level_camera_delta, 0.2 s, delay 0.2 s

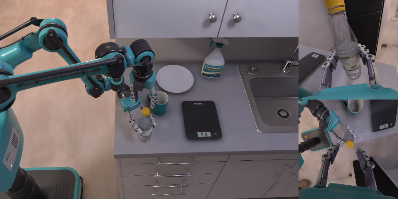R 10 886 678, 5 100 2, 91 -4 -41, 58. L 23 1058 669, 54 17 -82, -84 0 -55, 57. Camera 1162, 3 79 61, 100 -3 0

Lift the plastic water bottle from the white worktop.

R503506501497500505500 L499502500500501500491
